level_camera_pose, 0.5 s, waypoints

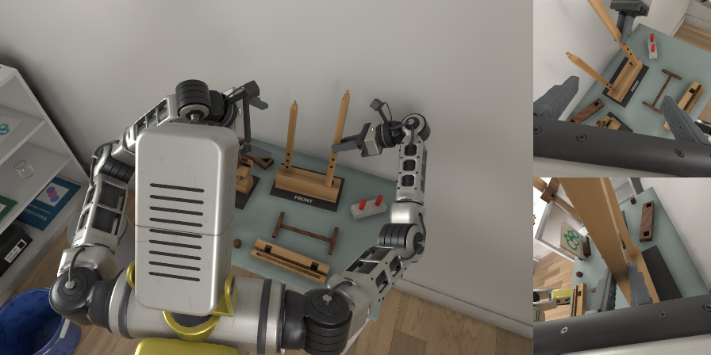R 188 790 693, -84 51 19, 38 29 88, 17. L -15 626 600, 62 72 32, 6 36 -93, 110. Base. Camera 1006, -1 80 59, 100 1 0
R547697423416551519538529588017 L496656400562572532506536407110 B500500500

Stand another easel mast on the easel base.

R550699425415549519531518593000
